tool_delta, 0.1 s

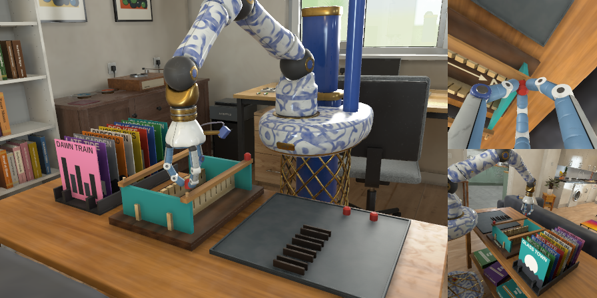R -95 341 854, 1 100 0, -53 0 -85, 14, tips 0 -14 146, 13 7 146, -14 8 146. Base. Camera 502, -1 30 95, 100 4 0

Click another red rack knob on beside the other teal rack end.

R495506501499499500486t500511495i486493492m515492492 B500500500
